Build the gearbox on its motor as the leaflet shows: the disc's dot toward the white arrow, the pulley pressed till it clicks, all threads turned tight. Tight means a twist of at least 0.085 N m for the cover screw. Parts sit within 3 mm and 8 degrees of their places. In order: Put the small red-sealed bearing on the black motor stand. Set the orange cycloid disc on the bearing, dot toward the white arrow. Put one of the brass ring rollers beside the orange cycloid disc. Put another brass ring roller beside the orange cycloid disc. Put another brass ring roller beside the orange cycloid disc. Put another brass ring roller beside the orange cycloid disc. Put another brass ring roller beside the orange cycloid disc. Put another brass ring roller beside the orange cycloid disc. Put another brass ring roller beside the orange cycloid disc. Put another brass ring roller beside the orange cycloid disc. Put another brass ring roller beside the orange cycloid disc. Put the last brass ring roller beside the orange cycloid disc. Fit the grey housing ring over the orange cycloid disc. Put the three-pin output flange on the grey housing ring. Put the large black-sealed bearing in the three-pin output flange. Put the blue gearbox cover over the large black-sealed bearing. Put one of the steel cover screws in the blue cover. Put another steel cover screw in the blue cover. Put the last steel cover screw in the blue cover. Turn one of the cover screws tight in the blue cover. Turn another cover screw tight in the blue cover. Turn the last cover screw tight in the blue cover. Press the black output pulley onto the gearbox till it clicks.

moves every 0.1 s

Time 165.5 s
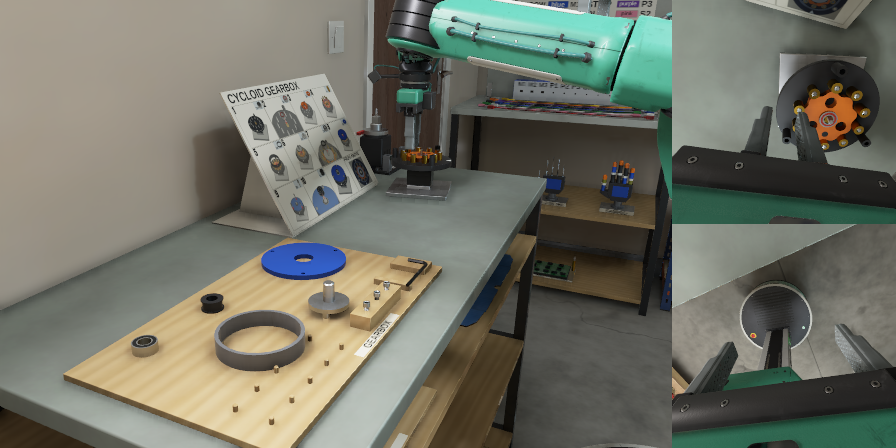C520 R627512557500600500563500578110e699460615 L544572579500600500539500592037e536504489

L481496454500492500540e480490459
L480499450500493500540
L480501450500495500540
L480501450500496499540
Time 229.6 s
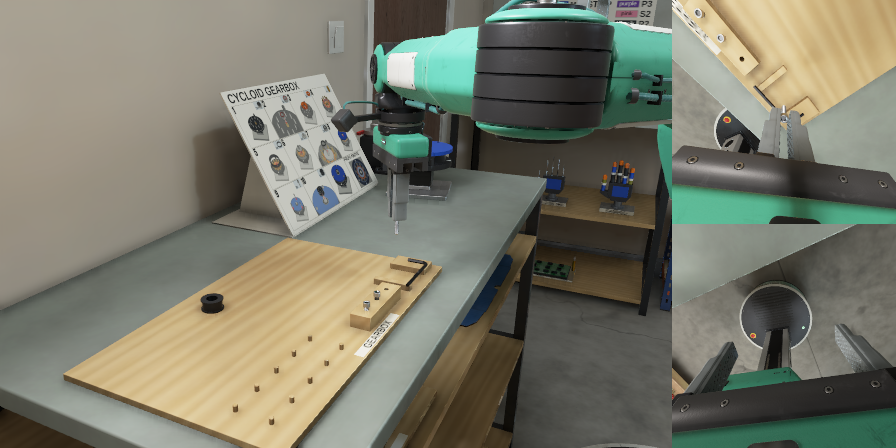C520 R627512556500600500563500578110e699460615 L525574467500600500476500597009e542512375

L515491551
L515491550e474479551
L515492550e477479553
L516492551e480482554
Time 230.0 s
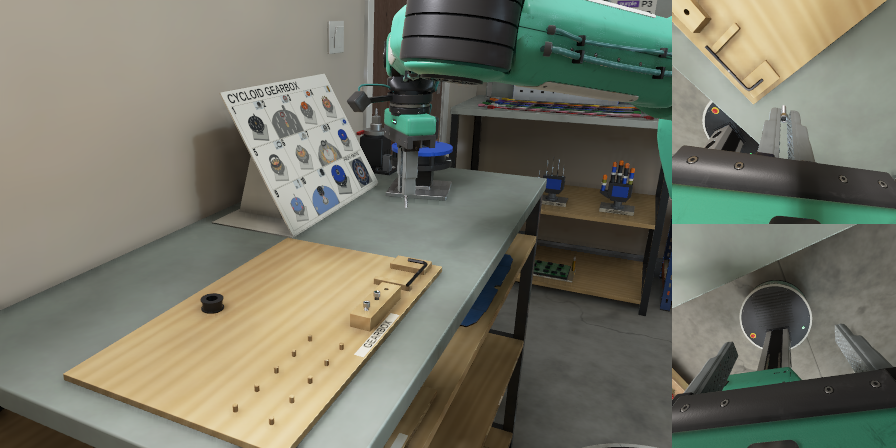C520 R627512556500600500562500578110e699459615 L532571489500600500476500597009e530503397

L515492551e484484554
L515491551e488484556
L515491551
L514491550
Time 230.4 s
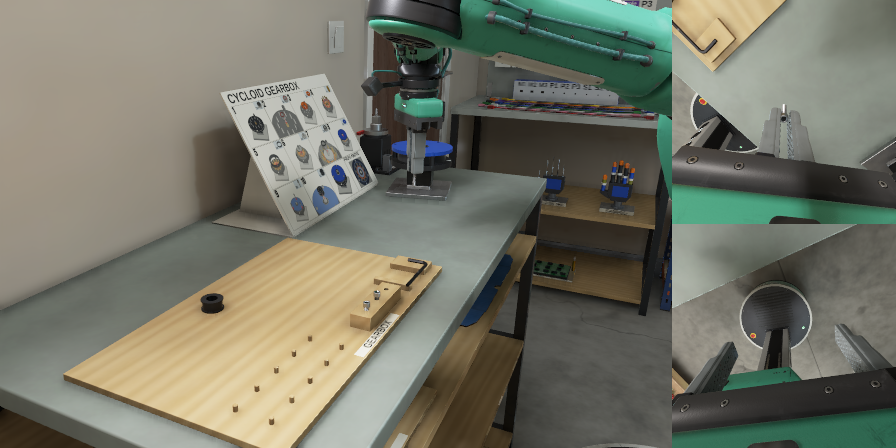C520 R627512556500600500563500578110e699460614 L538568511500600500476500597009e524496421

L514492550
L514492549
L515492550e503493554
L515492550e507491554
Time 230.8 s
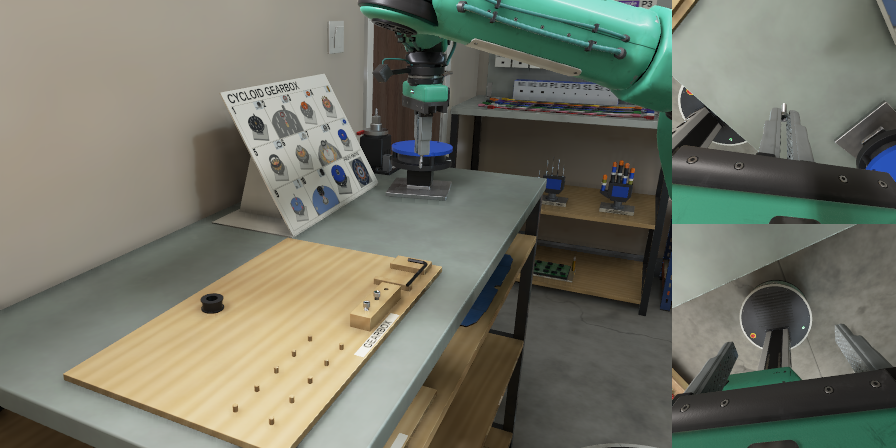C520 R627512556500600500563500578110e699459614 L544564533500600500476500597008e524493444

L515492550e509495552
L515491550
L514492550
L514493550
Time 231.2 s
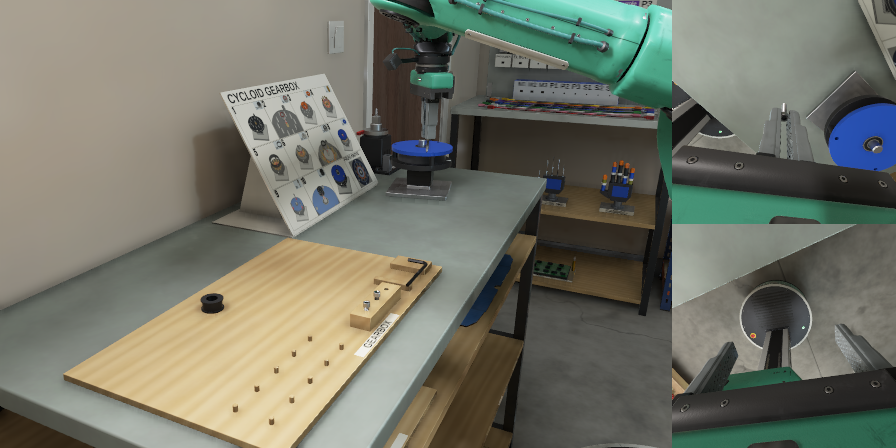C520 R627512556500600500563500578110e699460614 L550561556501600499476501597008e529491466

L514494550501500501500
L515495550
L515496550e525504549
L514497549
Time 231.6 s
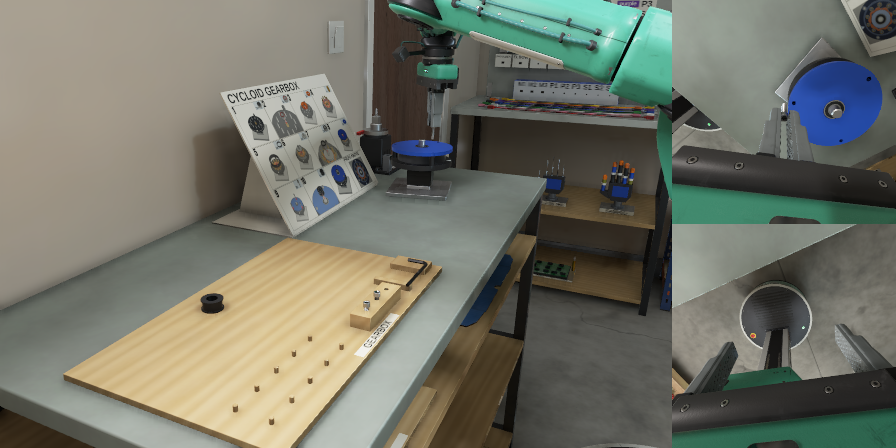C520 R627512557500600500563500578110e699460614 L557559578500600499476501597008e538493487

L513499548
L512501545
L510503538
L508506531
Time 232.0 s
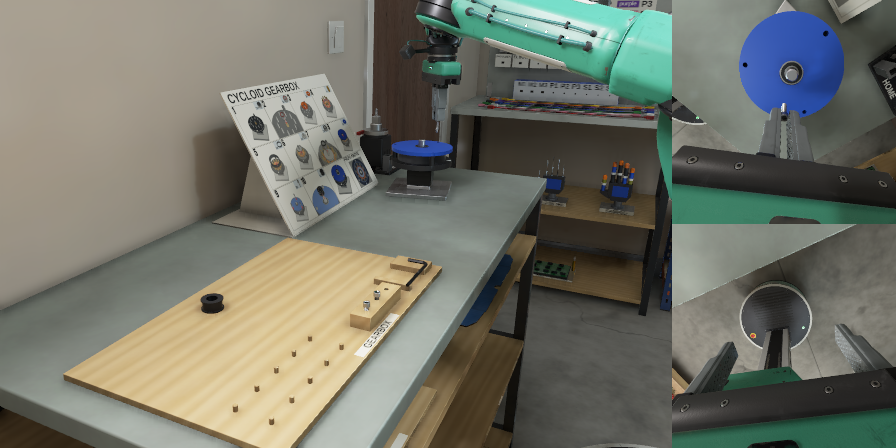C520 R627512557500600500563500578110e699460614 L562560598500600499476501597008e550497505

L506511522
L504515515
L501513507
L500508501
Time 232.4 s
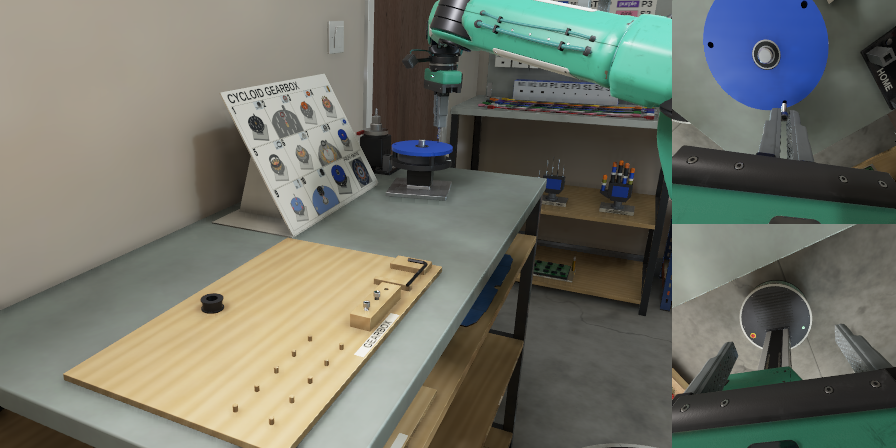C520 R627512557500600500563500578110e699460614 L564566606500600500476500597008e557503513

L500504498
L500501498
hold
hold
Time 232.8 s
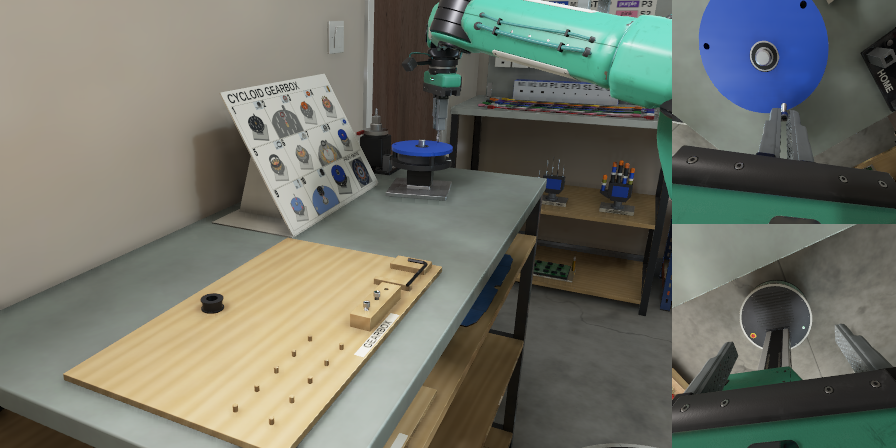C520 R627512557500600500563500578110e699460614 L564567606500600500476500597008e556503513

hold
hold
L500499497
hold
hold
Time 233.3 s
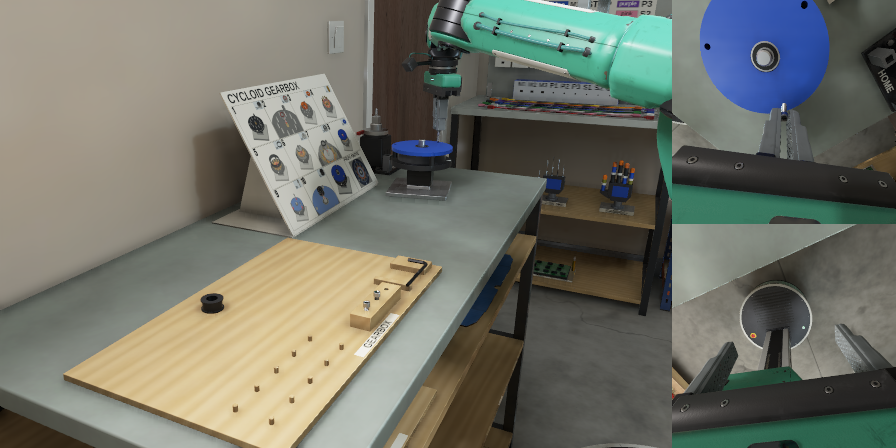C520 R627512557500600500563500578110e699460614 L564567606500600500476500597008e556503512

hold
L500499498
hold
L500499498501500499500
L500499498501500498500
hold
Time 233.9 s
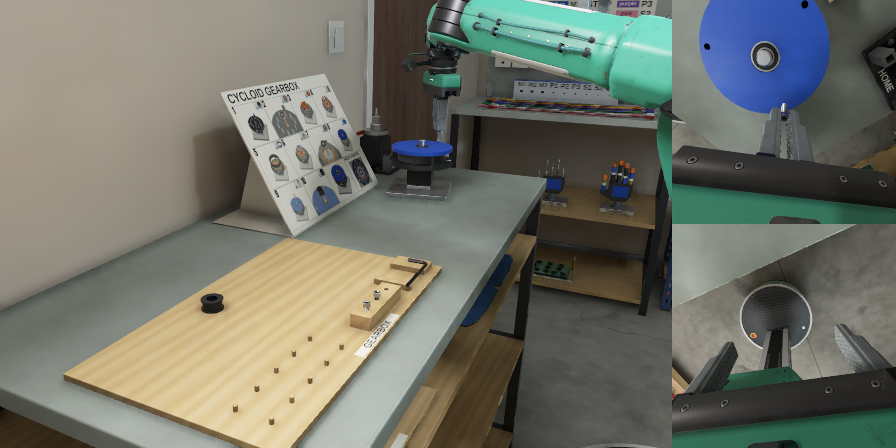C520 R627512557500600500563500578110e699460614 L564567605502600501476500597008e555503512

L499500498500499499500
L500500498501499498500
L500499498501500498500
hold
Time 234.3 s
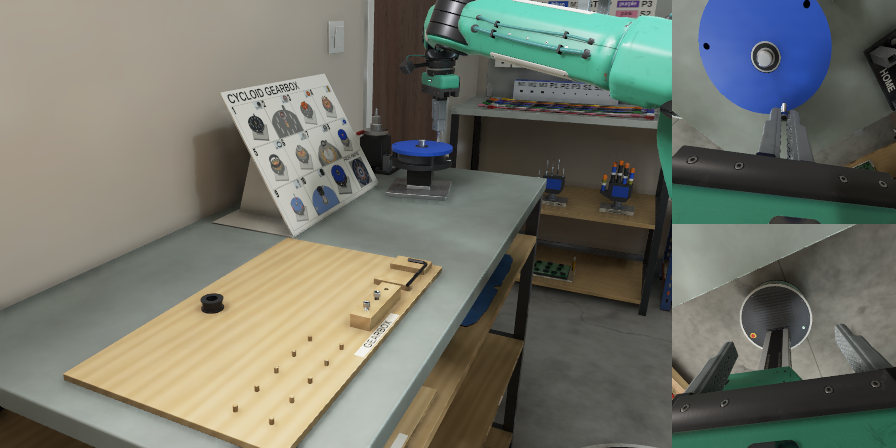C520 R627512557500600500563500578110e699460614 L564567605504600501475500597008e554504511

L500499499501500498500
hold
L500500498501500498500
hold
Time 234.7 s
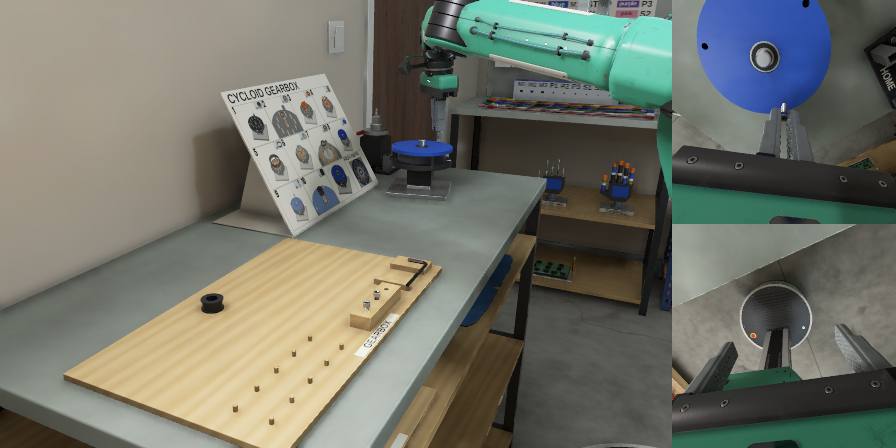C520 R627512557500600500563500578110e699460614 L564568605506600502475499597008e554505511

L500500498500500498500
L500501499
L501503499
L501506498
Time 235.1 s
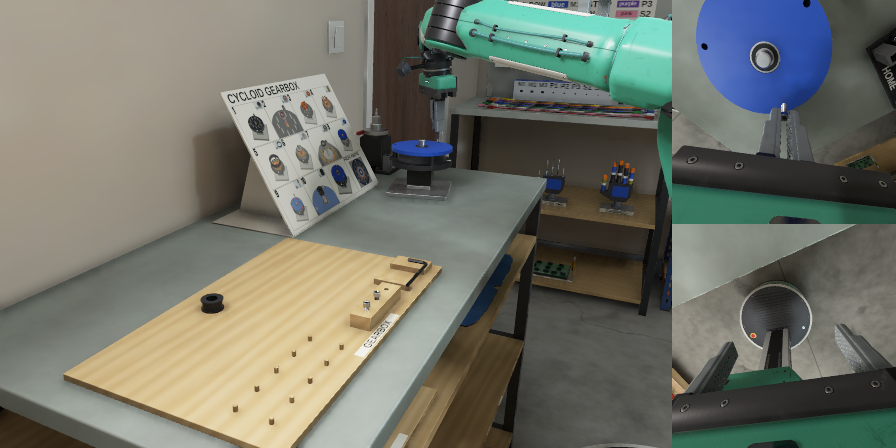C520 R627512556500600500563500578110e699460614 L563568605508600502475500597008e554506511

L501508498
L500499499
hold
hold
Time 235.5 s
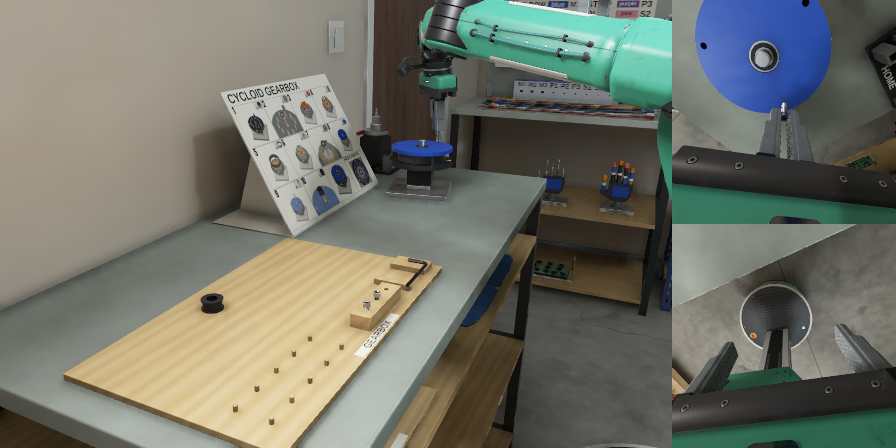C520 R627512557500600500563500578110e699460614 L563568606508600502475500597008e554506511

L501499497
hold
hold
L500498498
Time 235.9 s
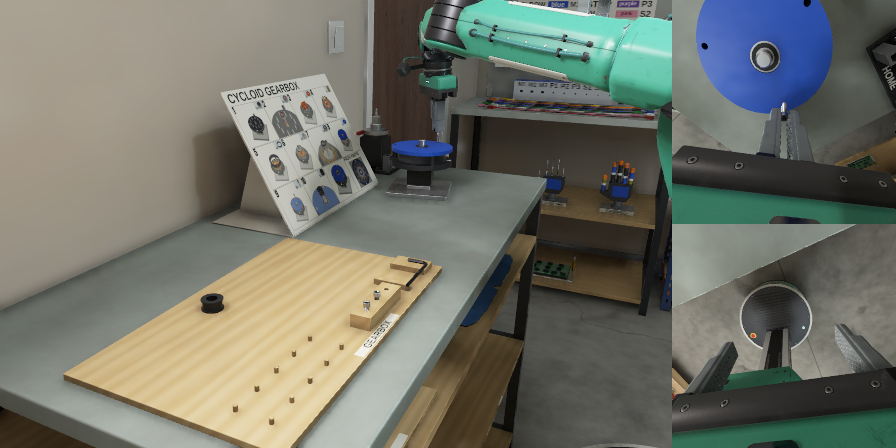C520 R627512557500600500563500578110e699460614 L564568605508600502475500597008e554506511

L500496499
hold
L501498498
hold
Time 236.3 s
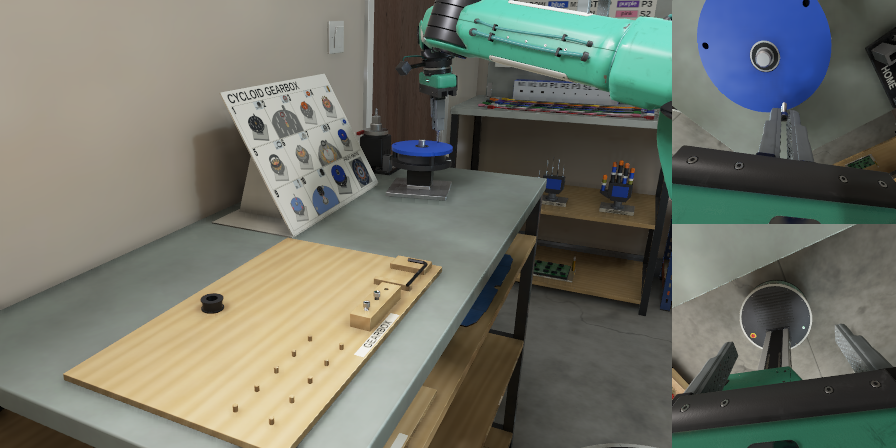C520 R627512557500600500563500578110e699460614 L564567605508600502475500597008e554505511

L500499498501500500500
hold
hold
hold
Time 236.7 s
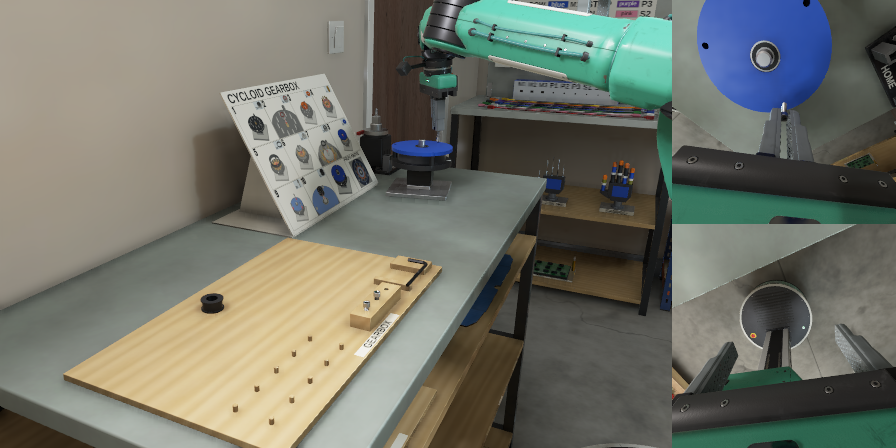C520 R627512557500600500563500578110e699460614 L564567605508600503475499597008e553505510

L501501499
L501503499
L501504499
L501505498
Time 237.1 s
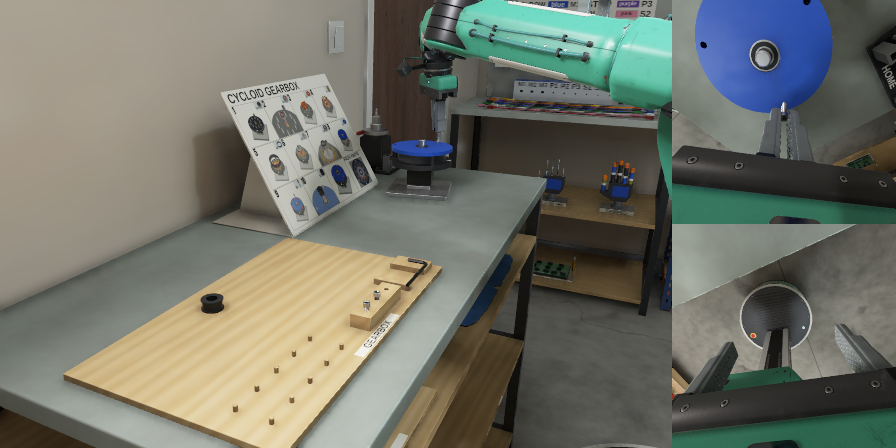C520 R627512556500600500563500578110e699460614 L564568606508600503475499597008e553506511

L501507498
L500499499
hold
hold
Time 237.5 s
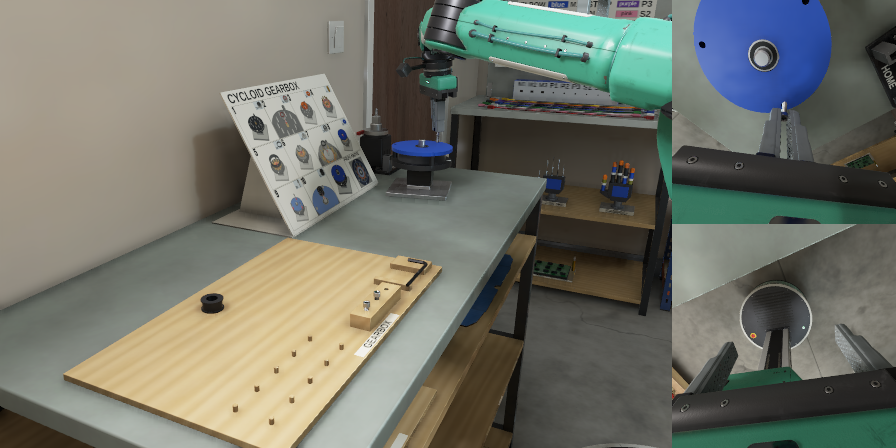C520 R627512557500600500563500578110e699460614 L564568606508600503475499597008e554506511

hold
hold
hold
L500497498
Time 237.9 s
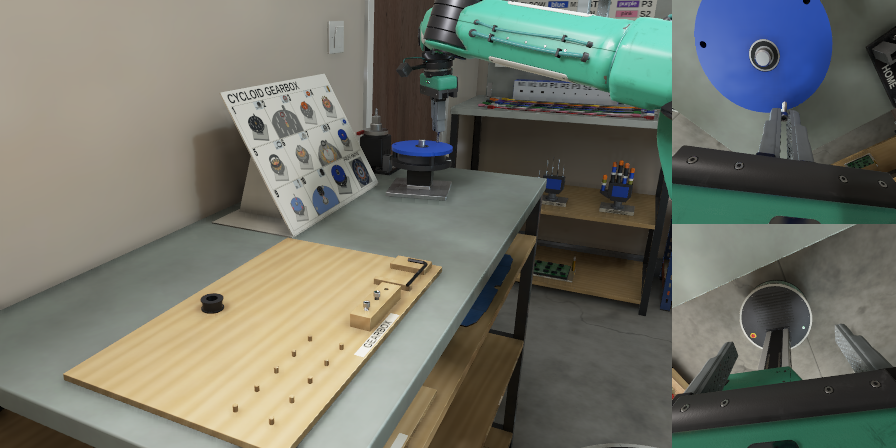C520 R627512557500600500563500578110e699460614 L564568606508600503475499597008e553506511

L500496498
hold
hold
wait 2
L500499498500500499500
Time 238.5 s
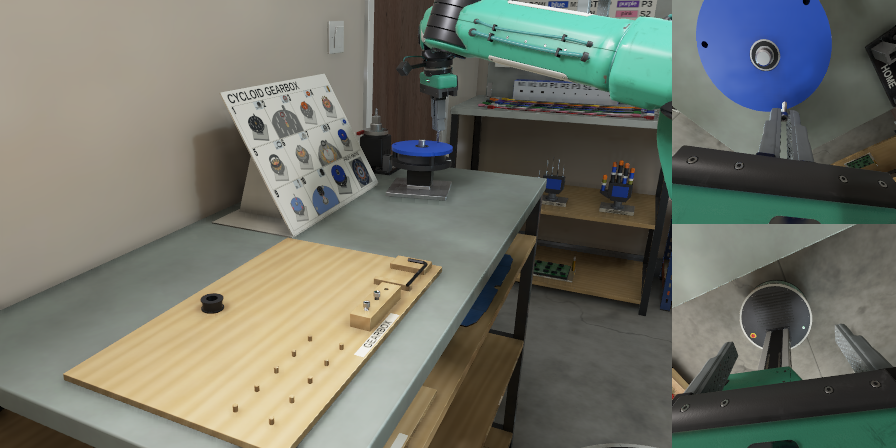C520 R627512557500600500563500578110e699460614 L564567606508600503475499597008e553505510

L501499498500500498500
hold
L500499498501500499500
L500499499501500498500
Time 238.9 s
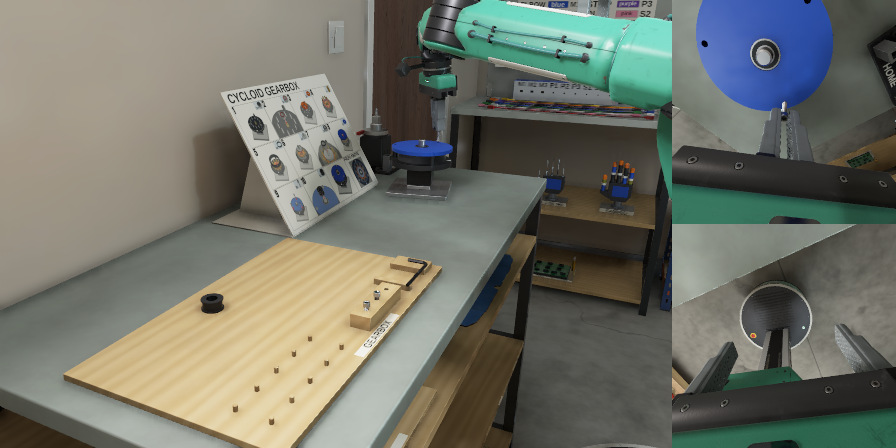C520 R627512557500600500563500578110e699460614 L564567605511599504475499597008e553506510

L500500499
L500500498500500498500
hold
L500499498500500498500
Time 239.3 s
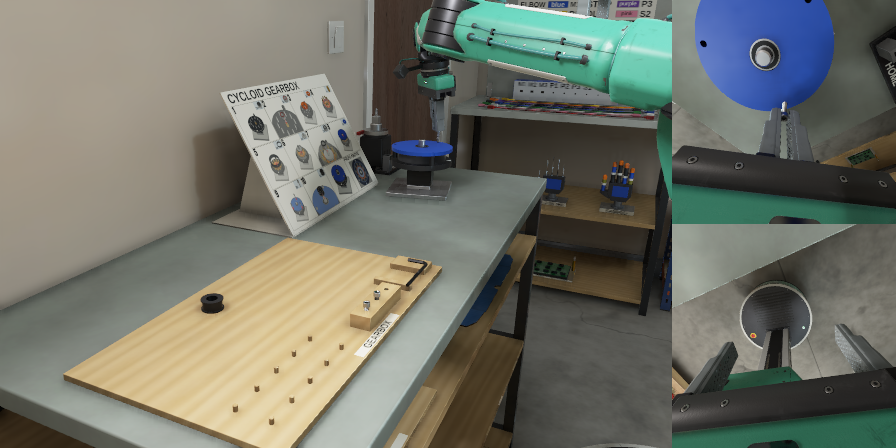C520 R627512557500600500563500578110e699460614 L564567605513599503475500597008e552507510

L501500498501500498500
L501501498
L500502498500500499500
L500503499
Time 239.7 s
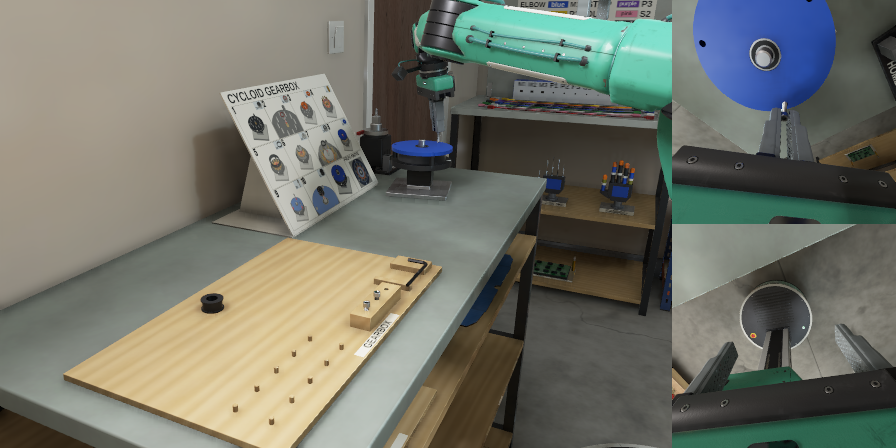C520 R627512557500600500563500578110e699460614 L564568605516599504475500597008e552508510

L500506499
L500508498
L500499498
hold
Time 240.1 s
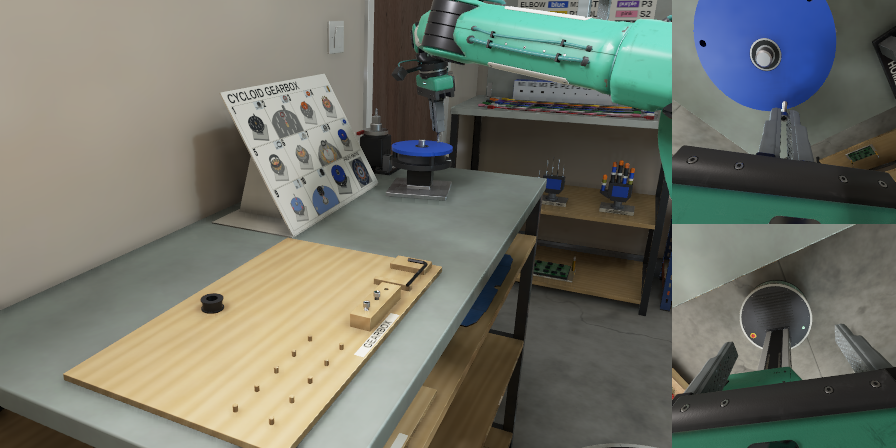C520 R627512557500600500563500578110e699460614 L564568605516599504475500597008e552508510

hold
hold
hold
hold
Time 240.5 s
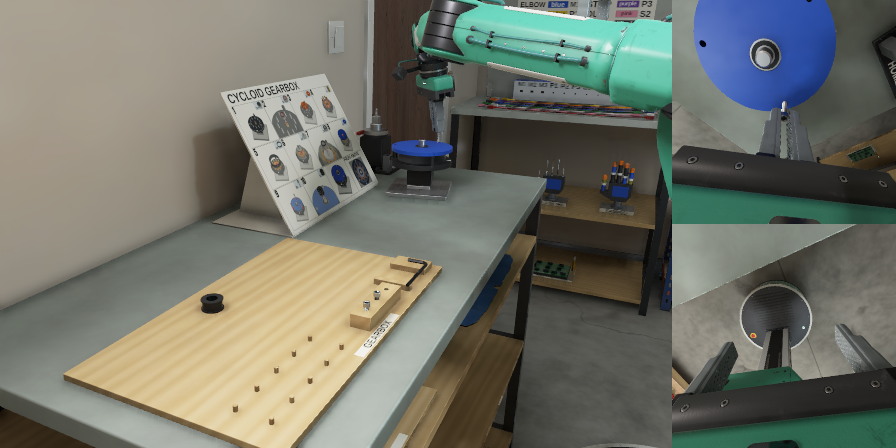C520 R627512557500600500563500578110e699460614 L564568605516599504475500597008e552508510

L500497499
L500495499
hold
hold
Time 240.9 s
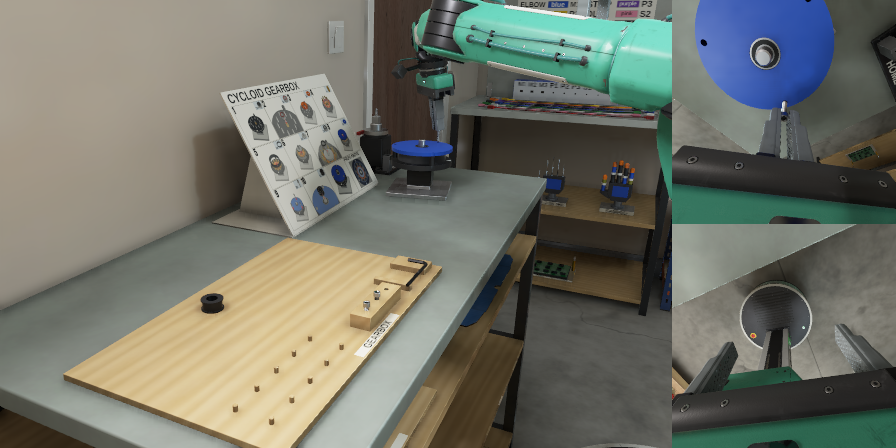C520 R627512557500600500563500578110e699460614 L564567606516599504475500597008e552507510

hold
L501500498
L501502498
L500504499
L500505499
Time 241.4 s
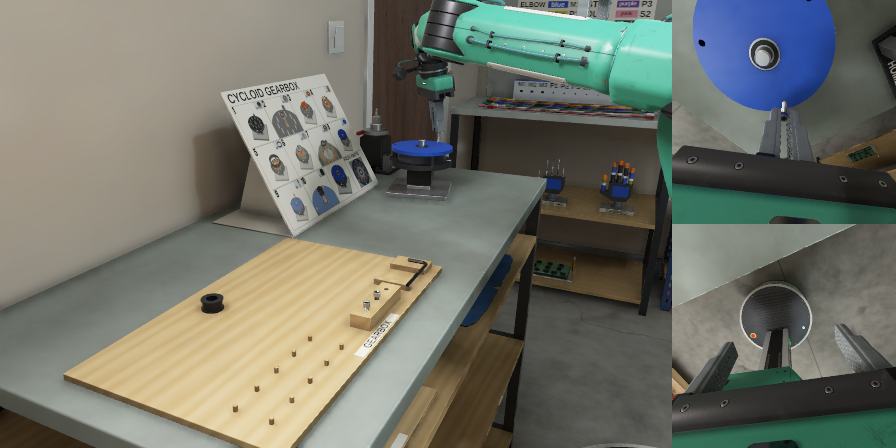C520 R627512557500600500563500578110e699460614 L564568606516599504475500597008e552508510

L500506498
L500499499
hold
hold
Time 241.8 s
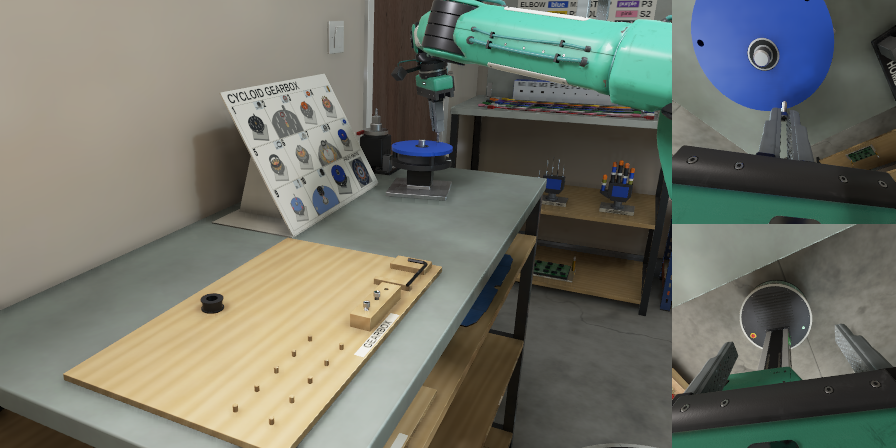C520 R627512557500600500563500578110e699460614 L564568606516599504475500597008e552508510

L501499497
hold
hold
L501498499
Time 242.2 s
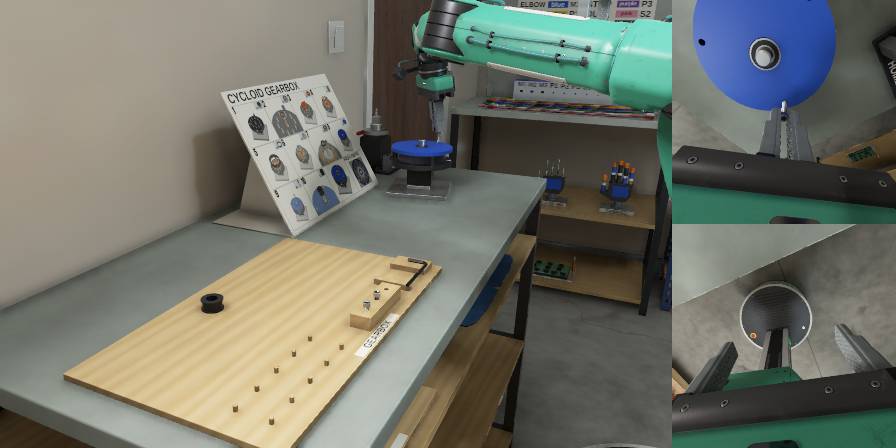C520 R627512557500600500563500578110e699460614 L564568605516599504475500597008e552508510

hold
hold
hold
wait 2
L501501498
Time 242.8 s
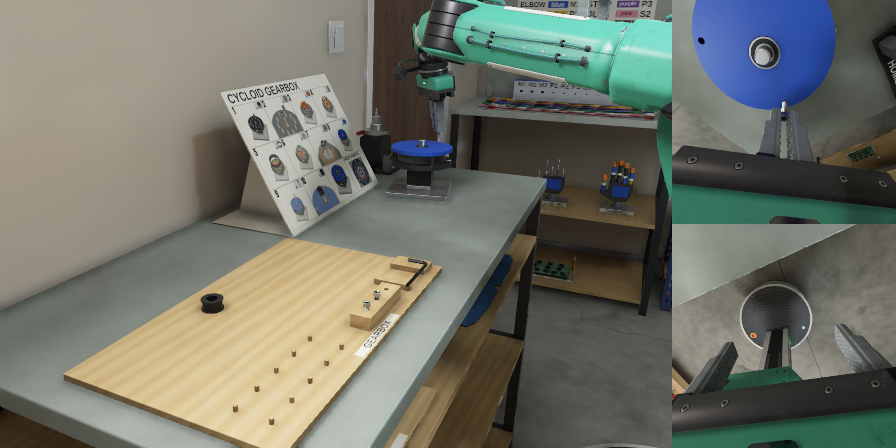C520 R627512557500600500563500578110e699460614 L564568606516599504475500597008e552508510

L501503498
L500503498
L500502498
L500502498
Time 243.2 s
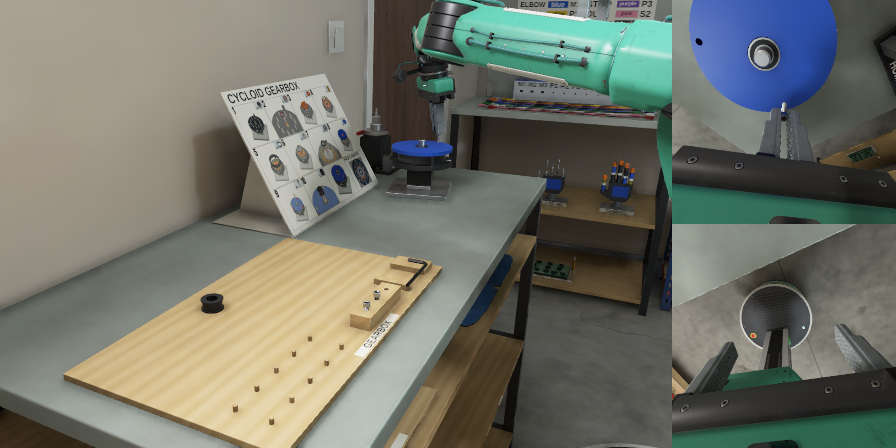C520 R627512557500600500563500578110e699460614 L564569606516599504475500597008e552509510

L500503498
L500503499
L500503499
L500504498
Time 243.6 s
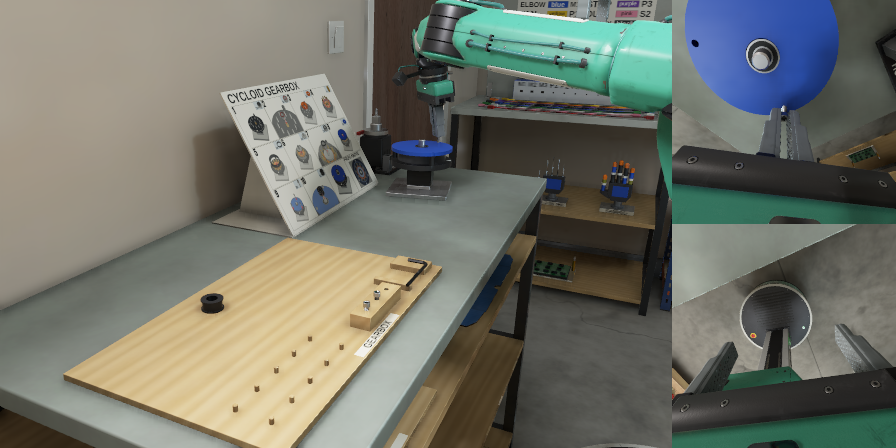C520 R627512557500600500563500578110e699460614 L564571606516599504475500597008e552510510

L500505498
L500504498
L500502498
hold
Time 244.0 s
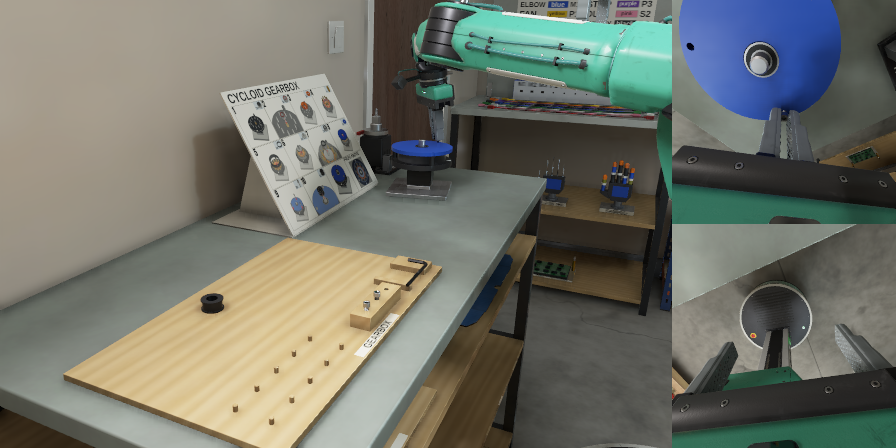C520 R627512557500600500563500578110e699460614 L564573606516599504475500597008e552511510

L501501498
hold
hold
L500499498
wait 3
L500499498500500500510
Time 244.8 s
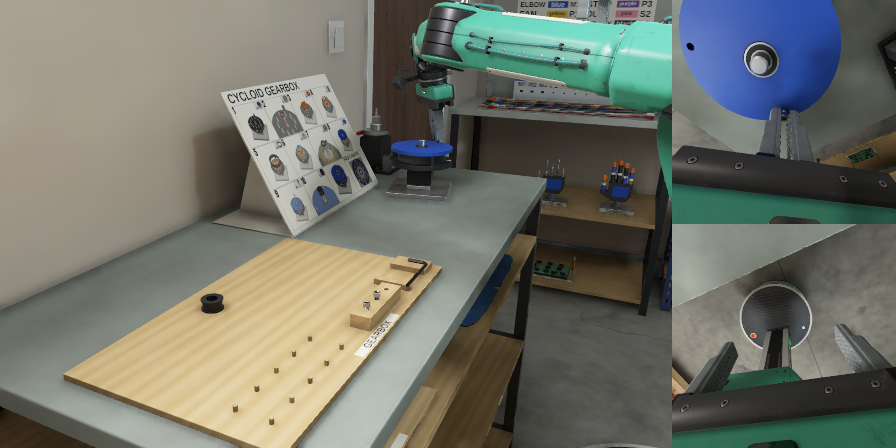C520 R627512557500600500563500578110e699460614 L564573606516599504475500597008e552511510

hold
hold
hold
L501495499
L501487499
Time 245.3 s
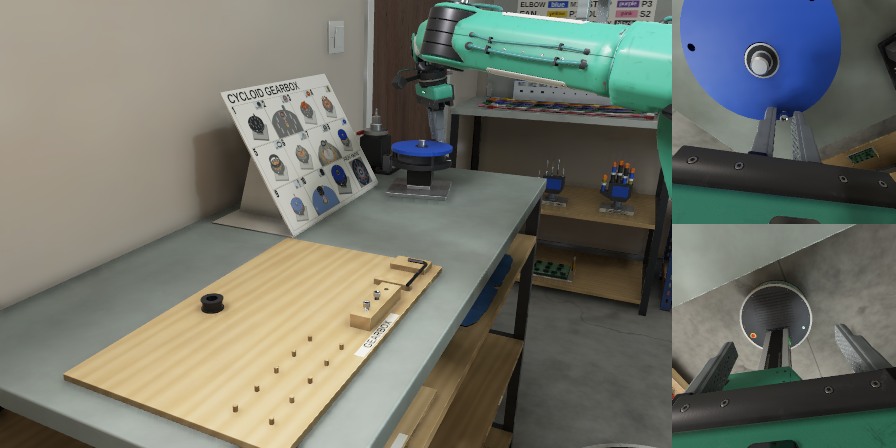C520 R627512557500600500563500578110e699460614 L564572606516599504475500597018e552510510

L500482495
L497485486
L493491474500500501504
L488494460499499504500
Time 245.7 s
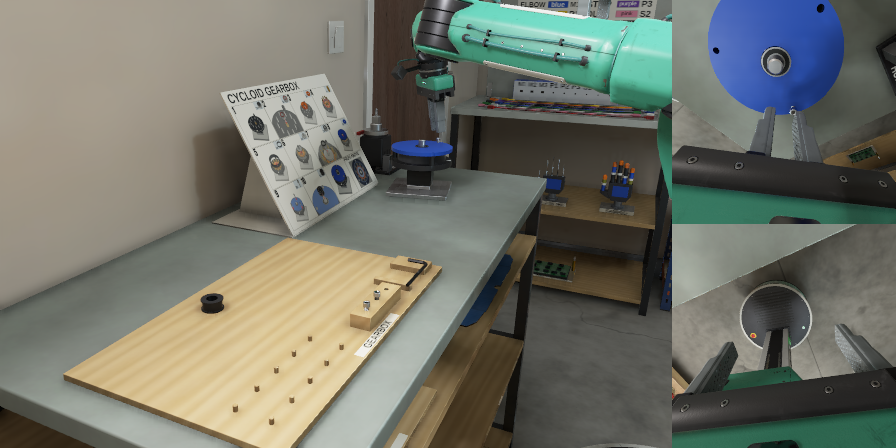C520 R627512557500600500563500578110e699460614 L563567600515599504475500597022e547506505

L485496450498498506500
L485498446498498506500
L485500446498498505500
L485501446498499505500e478488456
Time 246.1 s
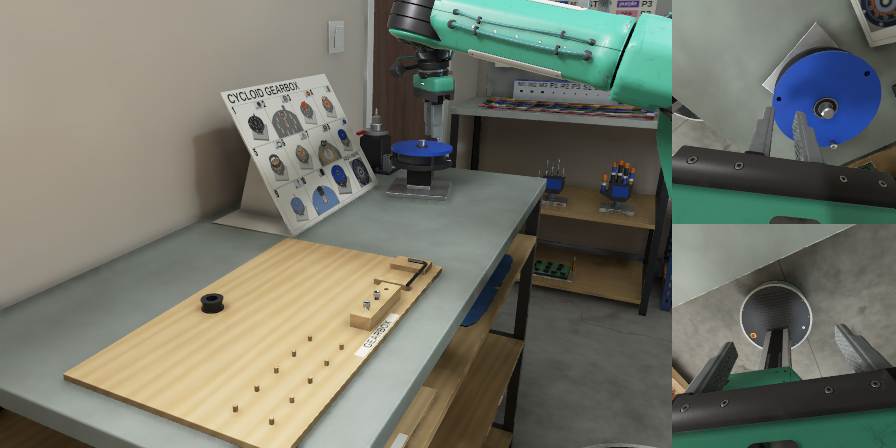C520 R627512557500600500563500578110e699460614 L556566579506600502473499596022e535500486

L485502447498499504500e482489459
L485503447498498503500
L485504447499498502500
L486505447499498501500
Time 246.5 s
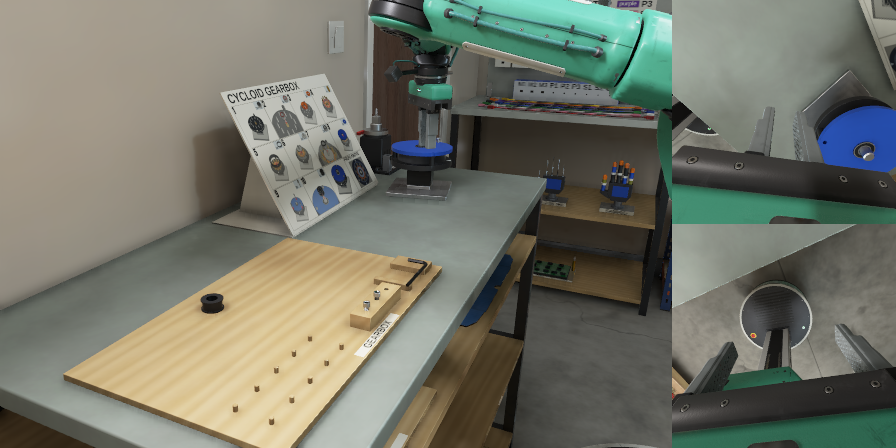C520 R627512557500600500563500578110e699460614 L549568556500600501470499596022e527496466

L486506446499497500500
L486506446499497500500e491501452
L486505448
L487505448499498500500
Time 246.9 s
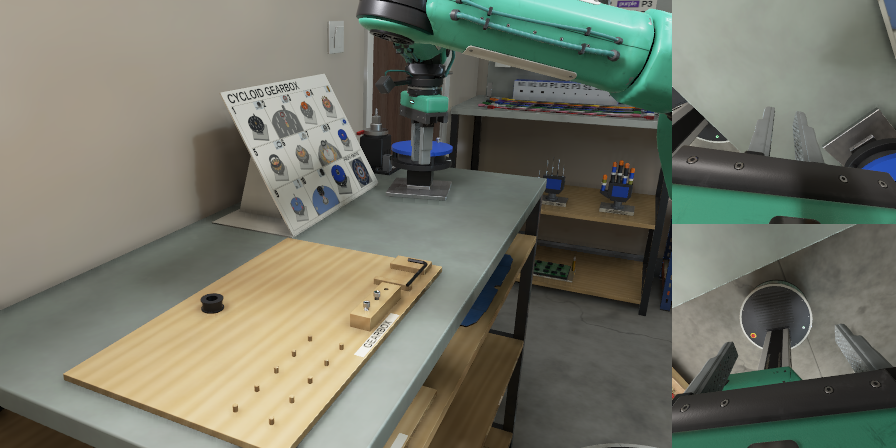C520 R627512556500600500563500578110e699460614 L543570533500600501467499594022e523497444

L487506448
L486506448500498500500
L486506448500498500500e505506448
L487506449499498500500
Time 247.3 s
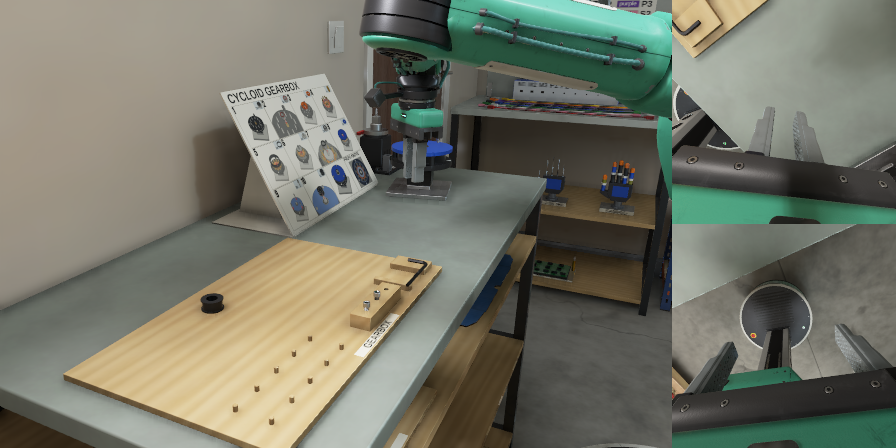C520 R627512556500600500563500578110e699460615 L536573511499600501464499593022e523500420

L487506448499498500500
L487506448
L487506447500498500500
L487505449
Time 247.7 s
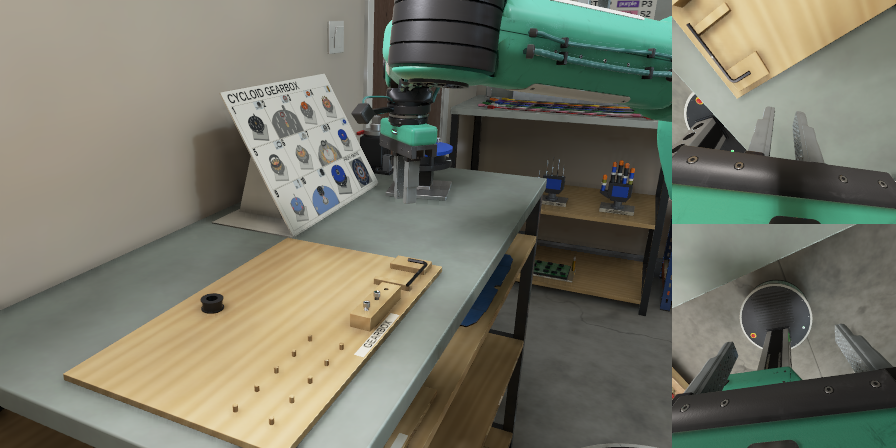C520 R627512556500600500563500578110e699460614 L530576489500600501462499592022e530506396

L487505448499498500500e524513451
L487506449499498500500
L487506449499498500500
L488505450499498500500
